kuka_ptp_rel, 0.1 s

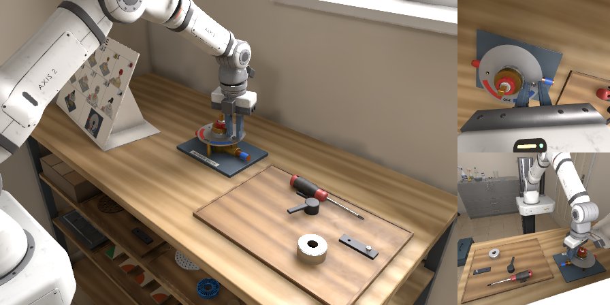R joints -3 51 76 0 52 163, 717 36 85, 2 0 -100, 34 -94 1, 17. Torso joints 526. Base. Camera -15 -664 639, 61 60 -52, 70 -72 -1

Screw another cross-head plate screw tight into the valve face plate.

PTP_REL {A1 0.16, A2 -1.38, A3 -0.38, A4 0.01, A5 1.78, A6 -0.16}
GRIP(13.9)
